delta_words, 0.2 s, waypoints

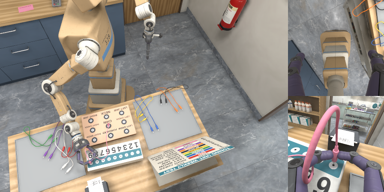R -263 1208 216, 53 20 -83, -83 -10 -55, 5, tips 0 -13 131, 0 9 130. L 61 1044 932, 0 100 0, -1 0 -100, 126, tips 0 75 146, 0 -74 147. Base. Camera 1310, 3 88 48, 100 -3 0

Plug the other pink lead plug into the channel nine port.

R down 4 close 5t500508496i500489494 L right 0 B500500500
